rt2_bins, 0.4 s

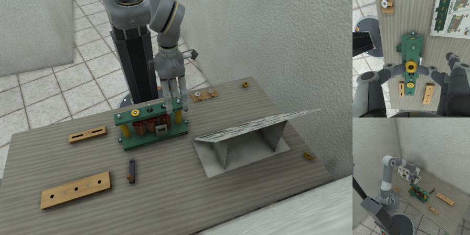R 535 -25 263, -1 0 -100, 99 -15 -1, 23, tips 0 -24 158, 30 95 177, 0 22 160, -30 95 176. Base. Camera 976 -217 781, -50 25 -83, 45 89 0

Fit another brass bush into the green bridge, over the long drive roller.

0 123 68 133 127 128 128 241 128 128 128 128 128 128 128 128 128 128 128 128 128 128 128
